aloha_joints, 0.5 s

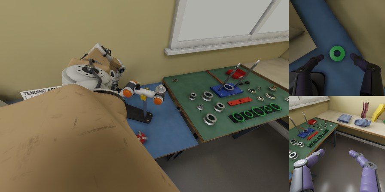R joints 140 64 -125 120 -45 -18 -139, 529 -339 448, 85 15 -51, 17 -99 0, 66, tips 0 -42 146, 0 41 147. L joints 64 78 -120 54 -52 3 -58, 107 764 47, -30 30 -90, 71 71 0, 70, tips 0 44 146, 0 -43 147. Torso joints 545. Base. Head 60 47. Camera 57 71 662, 34 59 -73, 87 -50 0
[1.122, 1.354, -2.092, 0.944, -0.906, 0.048, -1.020, 0.56, 0.000, 0.044, 0.146, 0.000, -0.043, 0.147, 2.440, 1.124, -2.187, 2.091, -0.785, -0.320, -2.430, 0.53, 0.000, -0.042, 0.146, 0.000, 0.041, 0.147, 0.545, 0.000, 0.000, 0.000, 1.049, 0.819]

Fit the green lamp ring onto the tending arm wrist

[1.050, 1.304, -2.098, 0.881, -0.851, 0.097, -0.994, 0.56, 0.000, 0.044, 0.146, 0.000, -0.044, 0.147, 2.440, 1.124, -2.187, 2.090, -0.784, -0.320, -2.430, 0.53, 0.000, -0.042, 0.146, 0.000, 0.041, 0.147, 0.545, 0.000, 0.000, 0.000, 1.048, 0.819]
